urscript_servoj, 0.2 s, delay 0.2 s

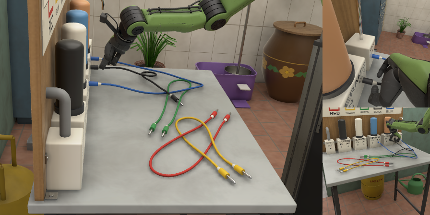R joints 21 38 67 -89 130, 479 -589 826, 40 -19 -90, -69 -70 -16, 13, tips 18 27 107, 17 67 108, 6 44 73, -10 40 66. Torso joints 720. Base. Camera 1357 444 1317, -69 -59 -41, -68 73 9
servoj([0.3641, 0.6712, 1.1645, -1.5512, 2.2706])
rq_move(220)
set_thumb([0.018, 0.027, 0.107])
set_index([0.017, 0.067, 0.108])
set_middle([0.006, 0.044, 0.073])
set_ring([-0.010, 0.040, 0.066])
set_torso([0.720])
set_base([0.000, 0.000, 0.0000])

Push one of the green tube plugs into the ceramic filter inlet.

servoj([0.2502, 0.6803, 1.5000, -1.6853, 2.1080])
rq_move(222)
set_middle([0.006, 0.044, 0.074])
